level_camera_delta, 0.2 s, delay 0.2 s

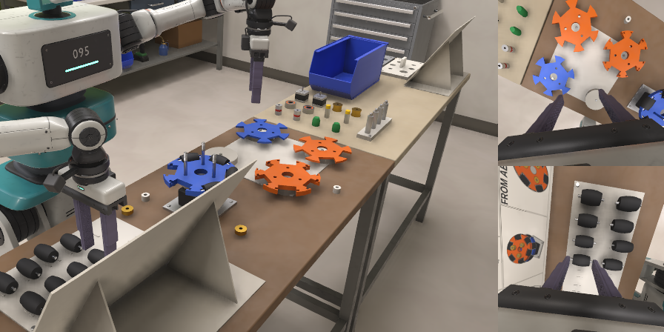R -261 614 751, 0 100 0, -84 0 55, 55. L 43 468 1285, 0 100 0, 6 0 -100, 87. Base. Camera 1520, 3 48 88, 100 -6 0

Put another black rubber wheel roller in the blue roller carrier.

R499509500500500500479 L500500500 B500500500
